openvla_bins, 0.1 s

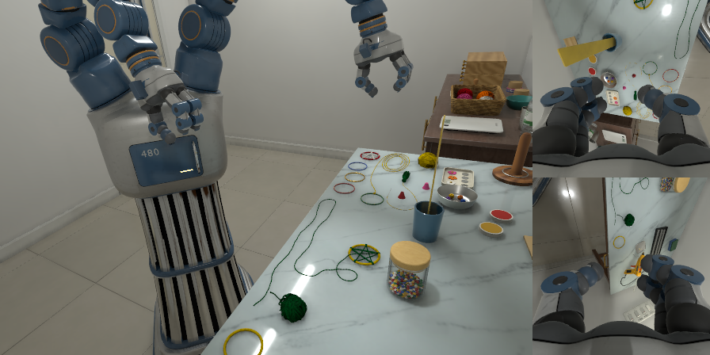R -172 -96 632, 44 89 11, 72 -27 -63, 42, tips 0 -33 116, 15 32 117, -15 32 117. L 279 -218 769, 32 90 30, -80 9 60, 39, tips 0 32 116, 15 -30 117, -15 -30 117. Camera 555, -8 -89 -45

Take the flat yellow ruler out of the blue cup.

132 130 130 128 141 126 95 128 128 128 128 128 128 128 128 128 137 132 121 128 128 128 88 128 128 128 128 128 128 128 128 128
